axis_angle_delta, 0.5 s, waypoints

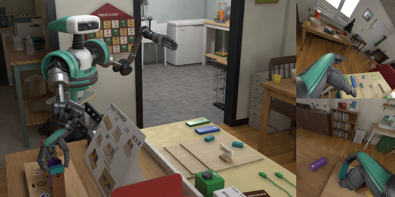R 372 -807 971, 33 -33 -88, -73 -68 -1, 51, tips 15 14 124, 24 80 125, 7 80 125, -10 44 55, -22 42 51. L 477 310 1223, 55 -74 -38, -77 -63 12, 96, tips 15 12 123, 21 -106 124, 4 -106 125, -13 -107 122, -28 -104 102. Base. Camera 1034 -1721 1592, -31 90 -32, 95 32 -1

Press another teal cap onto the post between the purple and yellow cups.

right position: -0.4 0.5 2.8; rotation: 0.44 0.26 0.86 2.3; gripper: 8.1; thumb: 0.0 -1.5 0.1; index: 0.0 1.4 0.0; middle: -0.1 1.5 0.0; ring: 0.0 -0.4 0.8; little: 0.1 -0.3 0.8
left position: 0.0 0.0 0.0
base: 0.0 0.0 0.0
